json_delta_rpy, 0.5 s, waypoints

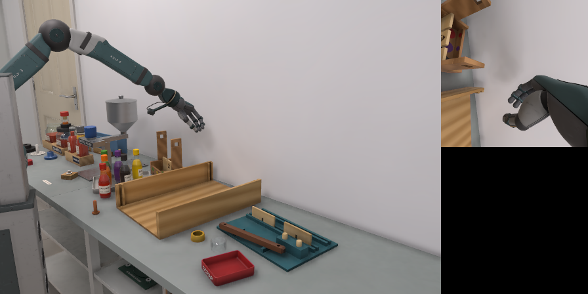R 103 -713 245, -44 -43 -79, 69 -72 0, 23, tips 15 28 124, 24 66 126, 6 66 125. Base. Camera -1248 -251 555, 89 -37 -26, -38 -92 0

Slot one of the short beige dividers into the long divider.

{"arm": {"position": {"x": -0.5, "y": -0.1, "z": 0.1}, "thumb": {"thumb_x": 0.0, "thumb_y": 0.1, "thumb_z": 0.0}, "index": {"index_x": -0.2, "index_y": 1.0, "index_z": -0.1}, "middle": {"middle_x": 0.0, "middle_y": 0.9, "middle_z": 0.6}}, "base": {"forward": 0.0, "left": 0.0, "turn_left": -16.1}}
